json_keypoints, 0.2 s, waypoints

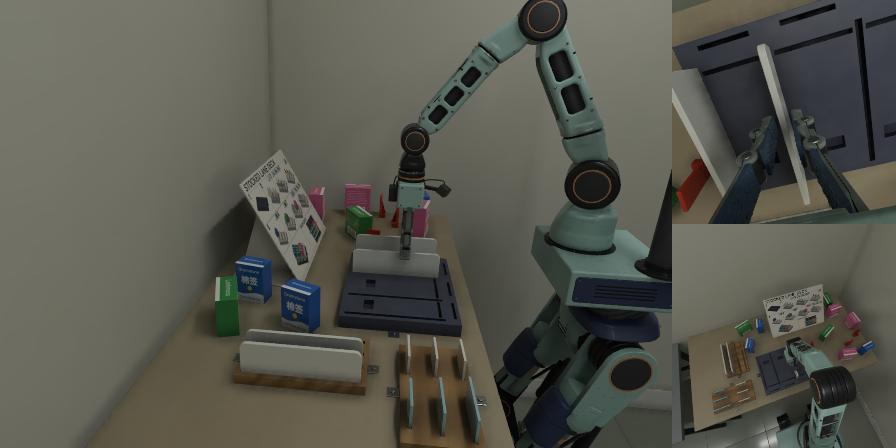R 421 -52 86, 1 0 -100, 0 100 0, 20. Base. Camera 477 1084 570, 10 -93 -35, -99 -11 2
{"arm": {"points": [420.6, -52.2, 205.5, 421.4, -71.9, 85.5, 421.5, -31.8, 85.6]}, "base": [0.0, 0.0, 0.000]}

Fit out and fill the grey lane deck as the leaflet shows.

{"arm": {"points": [444.5, -1.0, 249.8, 444.5, -21.1, 129.8, 444.5, 19.0, 129.8]}, "base": [0.0, -0.3, 0.000]}
